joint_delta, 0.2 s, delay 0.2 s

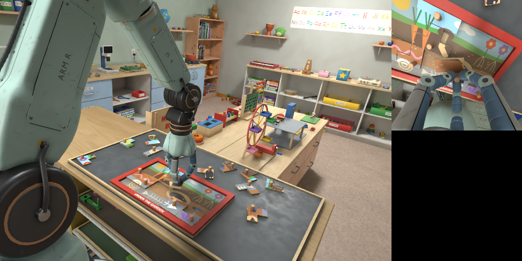R joints 85 22 122 14 36 91, 15 -412 83, -1 -1 -100, -99 13 1, 6, tips 0 -11 146, 10 6 146, -9 6 146. Torso joints 258. Base. Camera -388 97 511, 53 -76 -39, -80 -60 8

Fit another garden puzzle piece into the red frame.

R426496524514472783494t500509495i488493493m511494494 B500500500
